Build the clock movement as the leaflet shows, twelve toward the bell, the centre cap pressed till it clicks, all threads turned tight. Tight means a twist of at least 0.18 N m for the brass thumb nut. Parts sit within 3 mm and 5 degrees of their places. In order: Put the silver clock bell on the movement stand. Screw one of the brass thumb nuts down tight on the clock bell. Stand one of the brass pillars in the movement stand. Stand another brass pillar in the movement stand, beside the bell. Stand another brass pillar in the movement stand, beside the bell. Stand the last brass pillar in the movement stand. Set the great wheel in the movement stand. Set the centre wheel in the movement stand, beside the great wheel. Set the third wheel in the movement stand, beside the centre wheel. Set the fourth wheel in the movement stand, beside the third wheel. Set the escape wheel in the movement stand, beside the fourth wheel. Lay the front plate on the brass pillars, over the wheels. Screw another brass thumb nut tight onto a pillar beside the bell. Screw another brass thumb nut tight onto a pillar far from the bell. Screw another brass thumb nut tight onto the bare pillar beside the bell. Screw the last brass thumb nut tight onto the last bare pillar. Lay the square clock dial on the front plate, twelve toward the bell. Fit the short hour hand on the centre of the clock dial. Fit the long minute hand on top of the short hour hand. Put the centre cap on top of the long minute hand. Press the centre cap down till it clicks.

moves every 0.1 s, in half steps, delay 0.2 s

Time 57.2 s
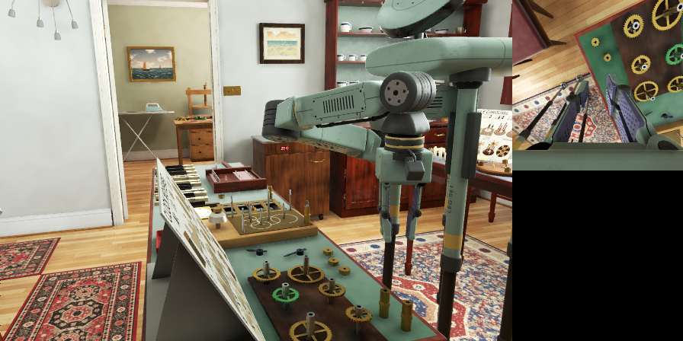C513 R561564404500600501400500502030e515522477

R497558464497480499500
R500548484
R500528496
R500510500498500501500
hold
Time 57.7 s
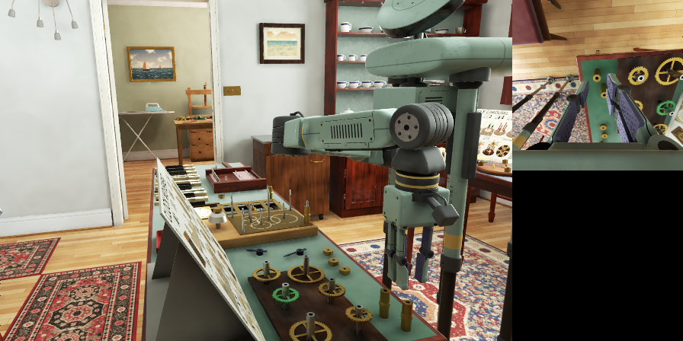C513 R560577393500600501402500480030e517528471

hold
hold
hold
R502520503
R503540505
R500556504
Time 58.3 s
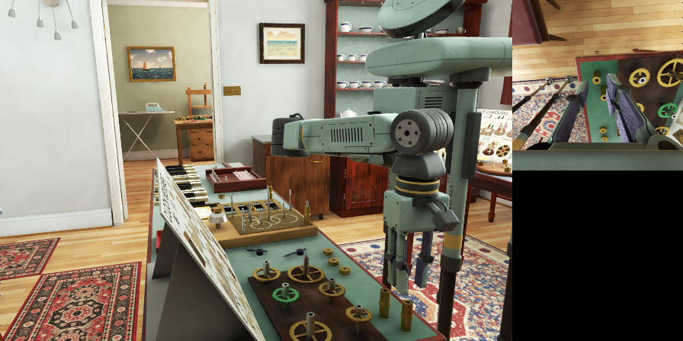C513 R560578393500600500402500480030e517529471

R501558502
R501550502
R501538502500500500470
R500520500
hold
